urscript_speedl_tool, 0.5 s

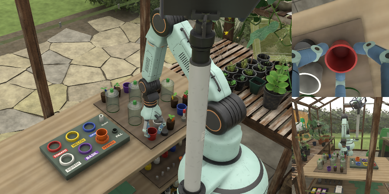R 39 1026 1081, 6 99 -13, -100 7 4, 48, tips 0 -30 147, 28 16 147, -29 17 147. Base. Camera 1076, 1 60 80, 100 -1 0

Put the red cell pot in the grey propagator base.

speedl(in_tool([0.000, 0.000, 0.000, 0.00, 0.00, 0.00]), a=5)
rq_move(200)
set_thumb([0.000, 0.011, -0.005])
set_index([-0.017, -0.011, -0.007])
set_middle([0.017, -0.009, -0.007])
set_base([0.000, 0.000, 0.000])
